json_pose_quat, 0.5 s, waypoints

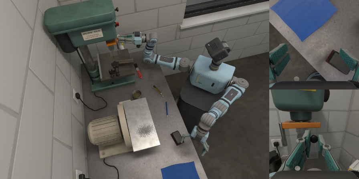R 256 -644 384, 52 -85 5, -85 -52 0, 18. L 620 87 105, 50 0 -87, 0 -100 0, 120. Camera 978 -13 1178, -43 -34 -84, -53 85 -7
{"right": {"position": [0.256, -0.644, 0.384], "rotation": [0.354, 0.602, -0.335, 0.632], "gripper": 0.018}, "left": {"position": [0.620, 0.087, 0.105], "rotation": [0.001, 0.966, 0.000, 0.257], "gripper": 0.120}}

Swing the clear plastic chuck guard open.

{"right": {"position": [0.249, -0.618, 0.382], "rotation": [0.459, 0.534, -0.439, 0.558], "gripper": 0.010}, "left": {"position": [0.620, 0.086, 0.106]}}
